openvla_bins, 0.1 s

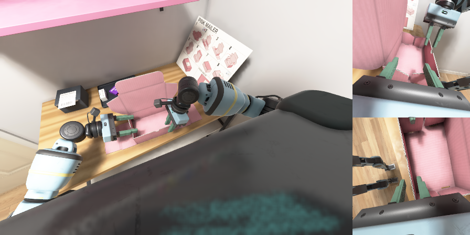R -32 39 558, -34 62 71, -38 -78 49, 30. L -196 28 560, 86 -13 49, 40 77 -50, 66. Base. Camera 1356, 0 -54 -84

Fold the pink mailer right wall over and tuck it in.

135 120 125 133 120 112 27 128 128 128 128 128 128 158 128 128 128
